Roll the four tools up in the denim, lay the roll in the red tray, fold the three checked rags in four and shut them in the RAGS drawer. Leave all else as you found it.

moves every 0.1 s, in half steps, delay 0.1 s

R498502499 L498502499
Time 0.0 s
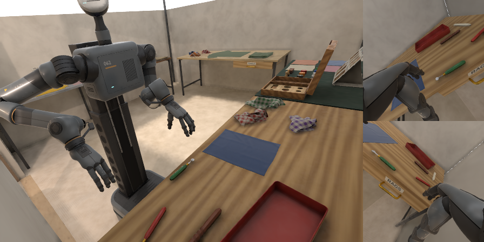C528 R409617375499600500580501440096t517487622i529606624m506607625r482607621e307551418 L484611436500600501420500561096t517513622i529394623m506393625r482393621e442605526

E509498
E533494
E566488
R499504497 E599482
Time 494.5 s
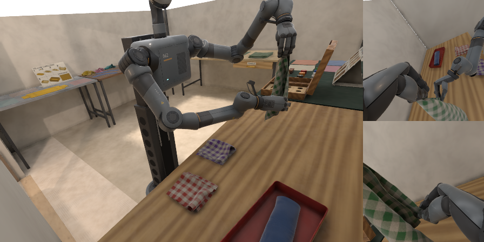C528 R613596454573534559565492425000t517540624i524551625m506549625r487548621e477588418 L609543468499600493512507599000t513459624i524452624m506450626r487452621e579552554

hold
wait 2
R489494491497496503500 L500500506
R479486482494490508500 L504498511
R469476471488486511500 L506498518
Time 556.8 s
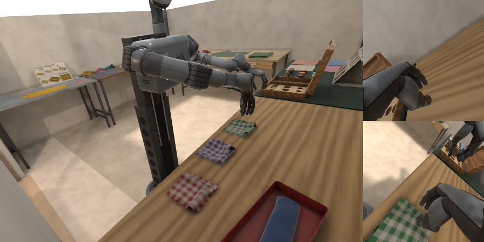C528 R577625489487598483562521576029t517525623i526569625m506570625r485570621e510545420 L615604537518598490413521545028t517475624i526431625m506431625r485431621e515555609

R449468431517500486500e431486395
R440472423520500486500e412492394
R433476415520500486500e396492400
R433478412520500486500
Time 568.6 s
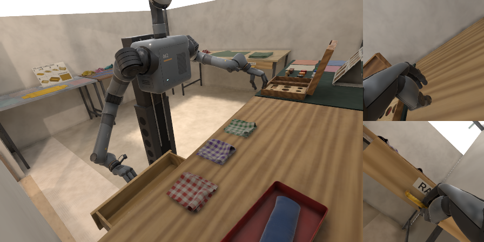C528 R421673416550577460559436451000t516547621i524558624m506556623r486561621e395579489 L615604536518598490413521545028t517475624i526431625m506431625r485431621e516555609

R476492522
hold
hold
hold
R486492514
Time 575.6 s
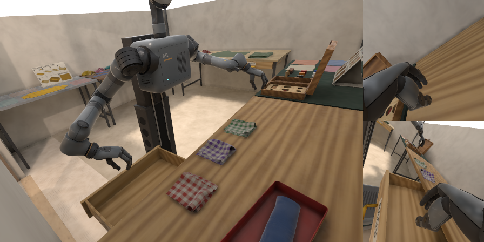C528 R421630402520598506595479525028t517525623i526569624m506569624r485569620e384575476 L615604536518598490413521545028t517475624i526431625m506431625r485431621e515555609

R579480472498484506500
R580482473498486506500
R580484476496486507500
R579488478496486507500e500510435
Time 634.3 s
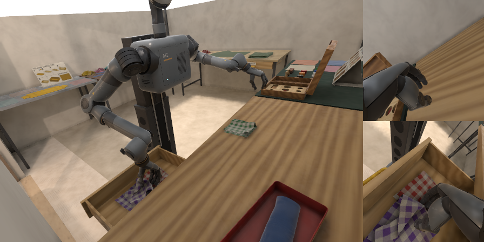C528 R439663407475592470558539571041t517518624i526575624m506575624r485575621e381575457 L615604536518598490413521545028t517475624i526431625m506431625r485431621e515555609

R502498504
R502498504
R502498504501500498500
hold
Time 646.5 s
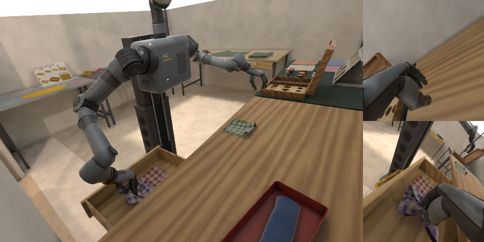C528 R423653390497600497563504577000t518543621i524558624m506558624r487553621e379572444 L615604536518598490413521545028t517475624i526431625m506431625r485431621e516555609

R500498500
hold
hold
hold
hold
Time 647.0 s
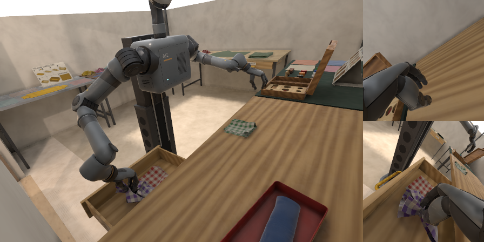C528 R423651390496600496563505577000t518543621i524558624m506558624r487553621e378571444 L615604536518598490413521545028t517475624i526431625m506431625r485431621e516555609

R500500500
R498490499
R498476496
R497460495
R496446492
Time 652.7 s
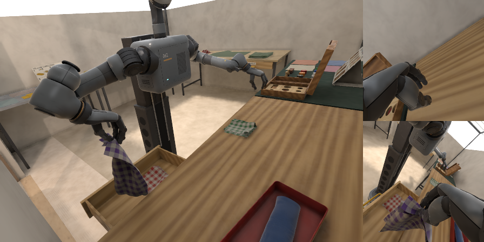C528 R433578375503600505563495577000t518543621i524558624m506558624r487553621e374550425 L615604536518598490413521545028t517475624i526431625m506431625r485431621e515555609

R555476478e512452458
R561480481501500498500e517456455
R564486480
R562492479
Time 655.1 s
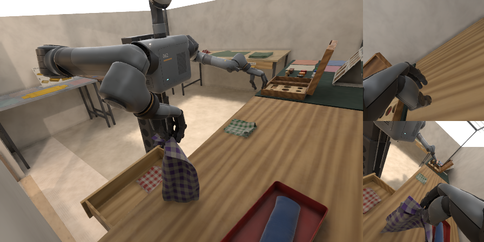C528 R481572360503600504563495578000t518543621i524558624m506558624r487553621e401516393 L615604536518598490413521545028t517475624i526431625m506431625r485431621e516555609

hold
hold
hold
hold
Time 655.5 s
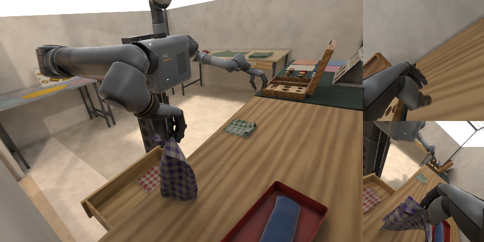C528 R481572360503600504563495578000t518543621i524558624m506558624r487553621e401516393 L615604536518598490413521545028t517475624i526431625m506431625r485431621e516555609

hold
hold
hold
hold
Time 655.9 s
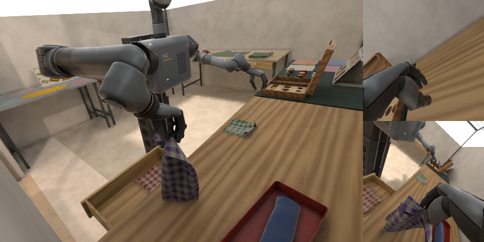C528 R481572360503600504563495578000t518543621i524558624m506558624r487553621e401516393 L615604536518598490413521545028t517475624i526431625m506431625r485431621e516555609

hold
hold
hold
hold
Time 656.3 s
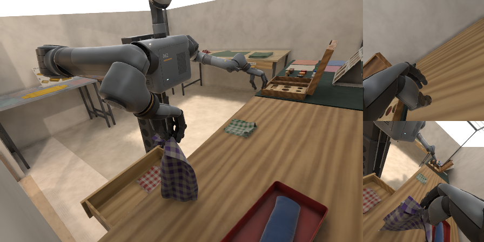C528 R481572360503600504563495578000t518543621i524558624m506558624r487553621e401516393 L615604536518598490413521545028t517475624i526431625m506431625r485431621e516555609

hold
hold
hold
hold
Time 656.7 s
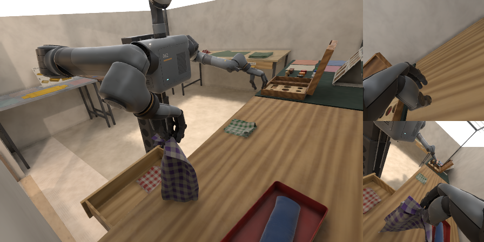C528 R481572360503600504563495578000t518543621i524558624m506558624r487553621e401516393 L615604536518598490413521545028t517475624i526431625m506431625r485431621e516555609

hold
hold
hold
hold
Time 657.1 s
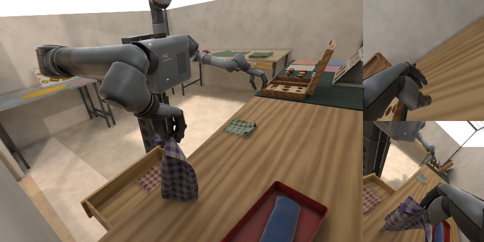C528 R481572360503600504563495578000t518543621i524558624m506558624r487553621e401516393 L615604536518598490413521545028t517475624i526431625m506431625r485431621e516555609

hold
R500504500
R500514500e496516499
R503528503497500500500e491530498
R506542508496500502500e494526498
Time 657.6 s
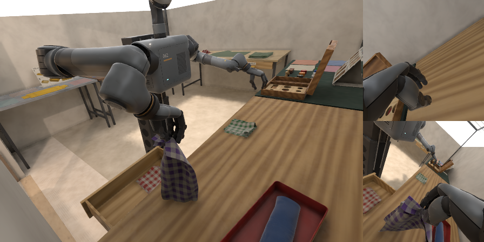C528 R481572360503600504563495578000t518543621i524558624m506558624r487553621e401517393 L615604536518598490413521545028t517475624i526431625m506431625r485431621e516555609

R510548513496500505500e498512499
R514542517493500505500e501504498
R518534523493500505500e505498497
R521526531493500505500
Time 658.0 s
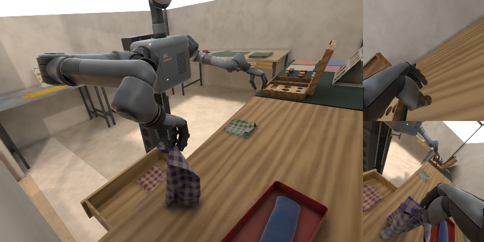C528 R483582362500600501563499578000t518543621i524558624m506558624r487553621e401521392 L615604536518598490413521545028t517475624i526431625m506431625r485431621e516555609

R529520537495500503500
R532516543495500503500
R535516545495500503500
R535518545495502503500
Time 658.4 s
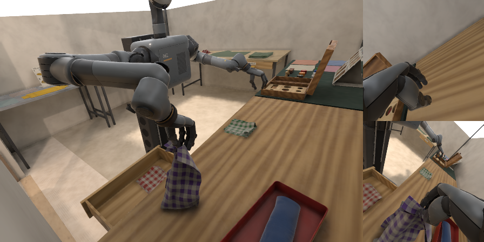C528 R489586370497600496563505578000t518543621i524558624m506558624r487553621e402521391 L615604536518598490413521545028t517475624i526431625m506431625r485431621e516555609

R534520544496500505500
R530522539496500505500
R529524537495500503500
R529526537496500502500
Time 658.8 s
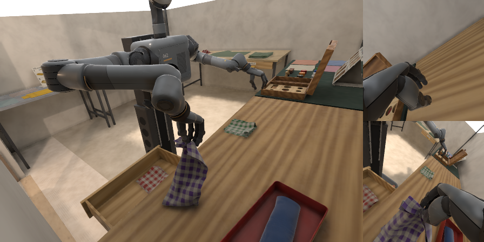C528 R496590379493599493563510577000t518543621i524558624m506558624r487553621e404526389 L615604536518598490413521545028t517475624i526431625m506431625r485431621e516555609

R529528537496500502500
R529530537495500503500
R527530536495500503500
R527530536495500503500
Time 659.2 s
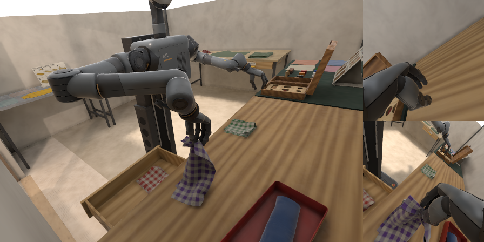C528 R502596387490599489562515577000t518543621i524558624m506558624r487553621e408534387 L615604536518598490413521545028t517475624i526431625m506431625r485431621e516555609

R527532536495500503500
R526532535496500502500
R526532535496500502500
R527532536495500503500
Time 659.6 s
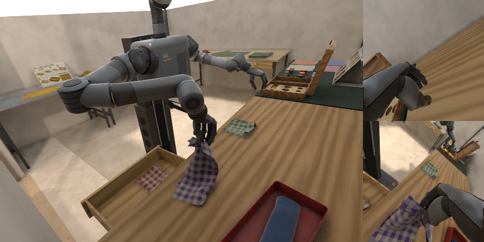C528 R508602395487598485562519576000t518543621i524558624m506558624r487553621e413542385 L615604536518598490413521545028t517475624i526431625m506431625r485431621e516555609

R526532535493500505500
R526532535493500505500
R526534535495500503500
R524536533495500503500
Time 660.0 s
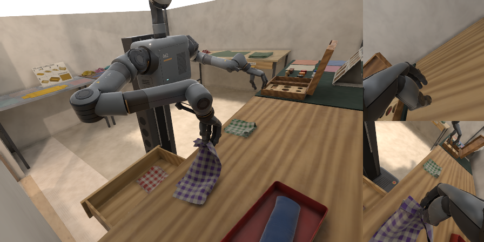C528 R513609402484597481561525575000t518543621i524558624m506558624r487553621e420551384 L615604536518598490413521545028t517475624i526431625m506431625r485431621e516555609

R524536533493500505500
R526534535493500505500
R524534533495500503500
R525536532495500503500
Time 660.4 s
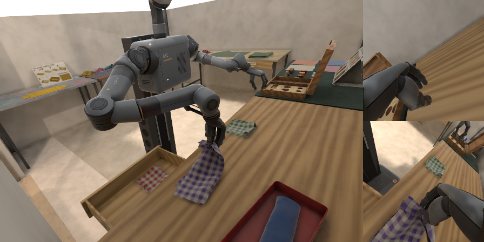C528 R518616409480595476560531574000t518543621i524558624m506558624r487553621e429559384 L615604536518598490413521545028t517475624i526431625m506431625r485431621e516555609

R525536532493500505500
R526534535493500505500
R526534535493500505500
R526534535493500505500
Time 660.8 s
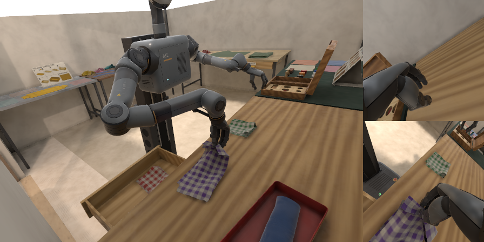C528 R524624416477593472559536572000t518543621i524558624m506558624r487553621e438566386 L615604536518598490413521545028t517475624i526431625m506431625r485431621e516555609

R526534535493500505500
R526534535493500505500
R524536533495500503500
R524536533
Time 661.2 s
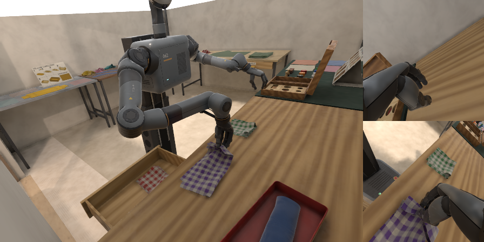C528 R529631424473590467557543570000t518543621i524558624m506558624r487553621e448572389 L615604536518598490413521545028t517475624i526431625m506431625r485431621e516555609

R524534531500500500500
R519528524
R511522517
R505512510
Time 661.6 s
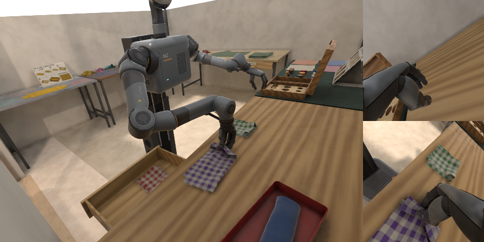C528 R534638430472590466557544570000t518543621i524558624m506558624r487553621e455576393 L615604536518598490413521545028t517475624i526431625m506431625r485431621e516555609

R502506504
hold
R500502500
hold
R503500503499500502500t501508496i500494497m500500499r499506501
R505498507497500503500t500489501i501509500m500511500r499516501
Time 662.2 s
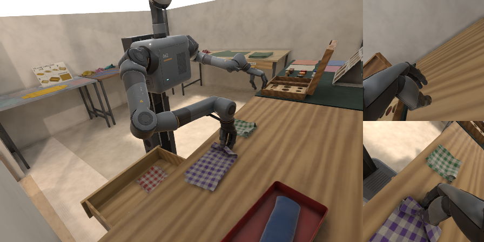C528 R535639431472590466557544570000t518543621i524558624m506558624r487553621e456577394 L615604536518598490413521545028t517475624i526431625m506431625r485431621e516555609

R507496511495500503500t499475503i502518501m500516501r498520500
R510496513493500505500t499472503i502520501m500517501r499514499
R511494515495500503500t499482501i501512500r499511499
R511494515497500503500t500493500
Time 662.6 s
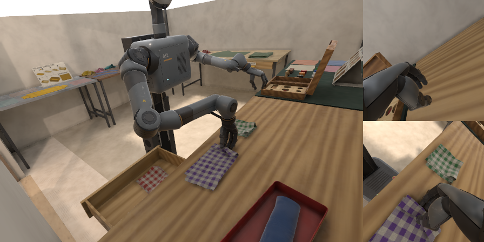C528 R537638433470588463555548568034t517522624i526574625m506573625r485572621e460577395 L615604536518598490413521545028t517475624i526431625m506431625r485431621e516555609

R511494515497500503500
R508494515r500501500
R510494513
R510492513501500498500
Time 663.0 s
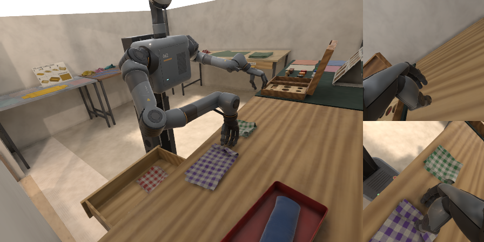C528 R539636436468587461555550567046t517515624i526578624m506578625r485578621e464577397 L615604536518598490413521545028t517475624i526431625m506431625r485431621e516555609

R510492513
R510492513501500498500
R510492513503500497500
R510492513504500498500
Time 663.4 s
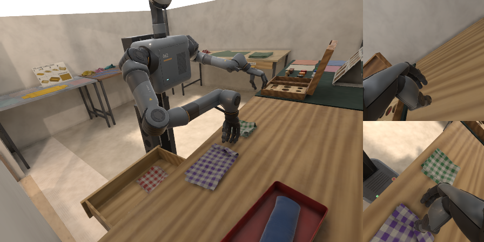C528 R541634439469587462555549567046t517515624i526578624m506578625r485578621e467577398 L615604536518598490413521545028t517475624i526431625m506431625r485431621e516555609

R510492513504500498500
R509490511504500495500
R506492508504500495500
R503496505505500497500
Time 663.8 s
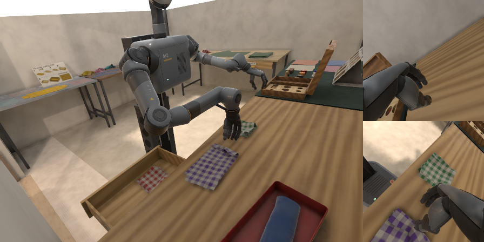C528 R543632442471589464556546569046t517515624i526578624m506578625r485578621e468577399 L615604536518598490413521545028t517475624i526431625m506431625r485431621e516555609

R502500504
hold
R500502500
hold
R498502499t500504500i500498501m500497500r500497500
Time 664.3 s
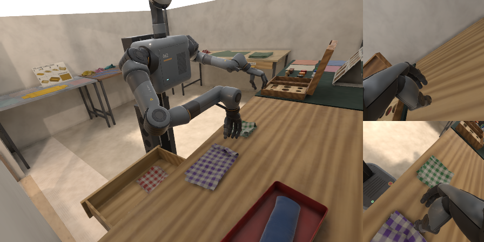C528 R544631443472590467557544570046t517515624i526578624m506578625r485578621e468577399 L615604536518598490413521545028t517475624i526431625m506431625r485431621e516555609

R493500489504500495500t500509500i499492501m500491500r501492500
R487496478509502492500t500513500i499488500m500488500r501488500
R477492468515502489500t500509500m500492500r501491500
R474492460517502486500t501507498m500498499r501493500
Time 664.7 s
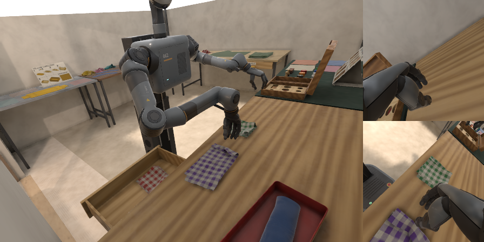C528 R542630440476593471559538571027t517525624i525569625m506568625r486568621e464577397 L615604537518598490413521545028t517475624i526431625m506431625r485431621e516555609

R472494456519500484500t500501500i500497500m500498500r500499500
R472496456519500484500t500501500m500499500r500498500
R474500457517502486500t501509497i500494498m500496499
R474502457517502486500t500501500i500498500m500498500
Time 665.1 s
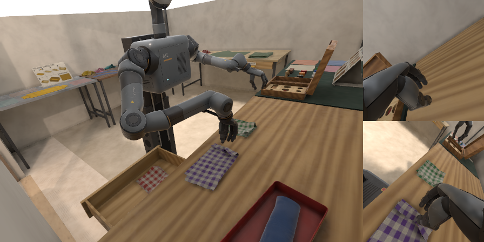C528 R537629432487598484563521575020t517529624i525564625m506566624r486565621e447576392 L615604536518598490413521545028t517475624i526431625m506431625r485431621e516555609

R471506457519502484500t500504499i500497499m500499500
R471510454519502484500t501510497i500494498m500497499
R471514454519500484500t499500500i500499500m500499500
R471516454519500484500t500505499i500498500m500498500
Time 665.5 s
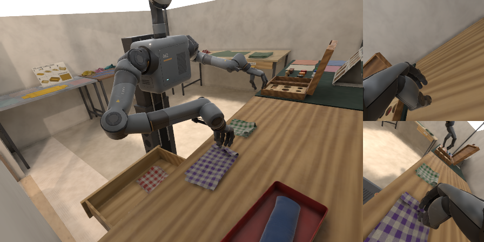C528 R531630422498600498565502576006t518538621i525558623m506563624r486564621e432573391 L615604536518598490413521545028t517475624i526431625m506431625r485431621e516555609

R474520457517502486500t499492503i500505502m500501501
R478522464516502487500
R484522476509502492500
R490520487505500497500
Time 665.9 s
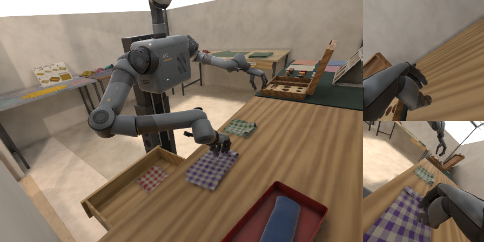C528 R526634415509599511565486574015t517532624i525562625m506563624r486564621e422570392 L615604536518598490413521545028t517475624i526431625m506431625r485431621e516555609

R497520495
R500522500
R502522501500500500500
R500520500
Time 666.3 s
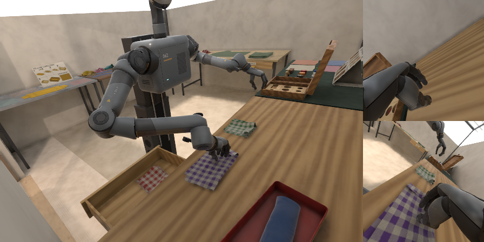C528 R525638414510599512565484574016t517531624i525563625m506563625r486564621e422572393 L615604536518598490413521545028t517475624i526431625m506431625r485431621e516555609

R500518500
R500514500
hold
hold
